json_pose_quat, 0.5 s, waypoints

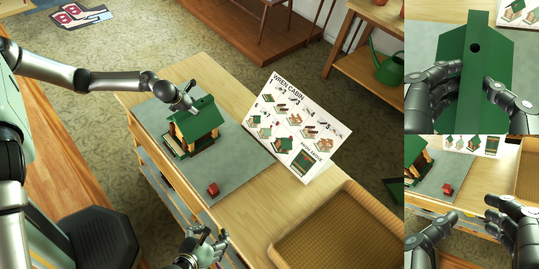R 476 -509 297, 69 42 -59, 51 -86 0, 36, tips 0 -28 144, 23 26 146, 0 26 147, -23 26 146. L 681 24 213, 56 16 -81, 21 -98 -5, 23, tips 0 20 144, 23 -20 146, 0 -20 146, -23 -20 146. Base. Camera 290 -772 1181, 29 53 -79, 89 -46 2
{"right": {"position": [0.476, -0.509, 0.297], "rotation": [0.121, -0.859, -0.238, -0.437], "gripper": 0.036, "thumb": [0.000, -0.028, 0.144], "index": [0.023, 0.026, 0.146], "middle": [0.000, 0.026, 0.147], "ring": [-0.023, 0.026, 0.146]}, "left": {"position": [0.681, 0.024, 0.213], "rotation": [0.054, -0.948, -0.091, -0.301], "gripper": 0.023, "thumb": [0.000, 0.020, 0.144], "index": [0.023, -0.020, 0.146], "middle": [0.000, -0.020, 0.146], "ring": [-0.023, -0.020, 0.146]}, "base": [0.000, 0.000, 0.000]}

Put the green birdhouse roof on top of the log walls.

{"right": {"index": [0.023, 0.025, 0.146], "middle": [0.000, 0.025, 0.146], "ring": [-0.023, 0.025, 0.146]}, "left": {"position": [0.682, 0.024, 0.203], "rotation": [0.052, -0.957, -0.092, -0.272], "gripper": 0.008, "thumb": [0.000, 0.001, 0.136], "index": [0.023, -0.008, 0.143], "middle": [0.000, -0.010, 0.143], "ring": [-0.023, -0.010, 0.142]}}
